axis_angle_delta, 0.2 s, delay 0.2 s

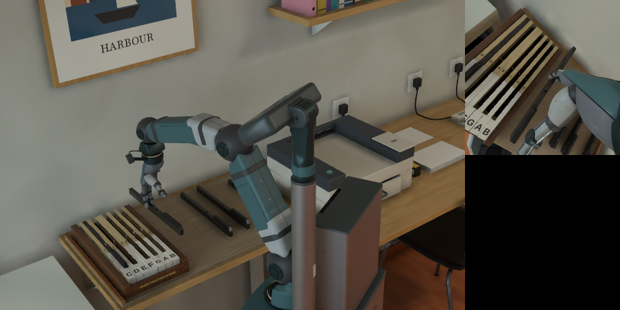R 546 -99 152, -53 29 -80, 70 -38 -60, 96, tips 16 -36 106, 23 129 107, 2 131 108. Base. Camera -566 1290 1233, 46 -76 -47, -87 -49 -5

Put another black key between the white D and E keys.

position: 3.9 8.6 -0.1; rotation: -0.12 -0.50 -0.86 0.1; thumb: 0.0 0.0 0.0; index: -1.1 -0.1 -0.1; middle: 1.0 -0.1 0.0
base: 0.0 0.0 0.0
